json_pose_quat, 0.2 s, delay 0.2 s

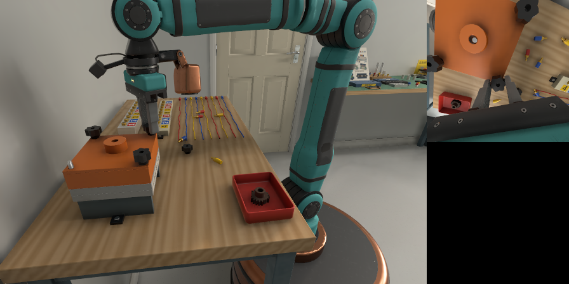R 494 263 144, 0 0 -100, 73 -68 0, 30. Camera 273 731 349, 14 -88 -45, -99 -15 -1
{"arm": {"position": [0.494, 0.263, 0.144], "rotation": [0.001, 0.916, 0.400, 0.002], "gripper": 0.030}}

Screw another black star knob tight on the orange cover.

{"arm": {"position": [0.495, 0.263, 0.144], "rotation": [0.001, 0.874, 0.485, 0.001], "gripper": 0.045}}
